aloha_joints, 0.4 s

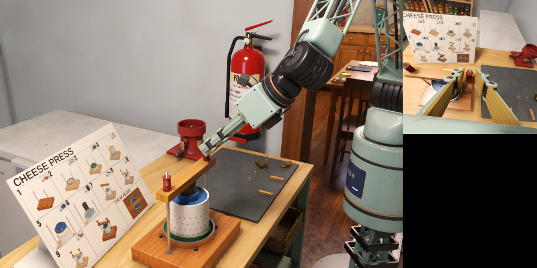R joints -40 31 109 -63 50 -55, 762 304 1149, 55 -44 -72, -63 -78 -1, 35. Torso joints 155. Base. Camera 938 1283 1582, -14 -92 -38, -99 15 1
[-0.690, 0.535, 1.900, -1.092, 0.879, -0.960, 0.20, 0.155, 0.000, 0.000, 0.000]

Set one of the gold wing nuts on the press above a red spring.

[-0.731, 0.494, 1.888, -0.893, 0.946, -0.892, 0.26, 0.155, 0.000, 0.000, 0.000]
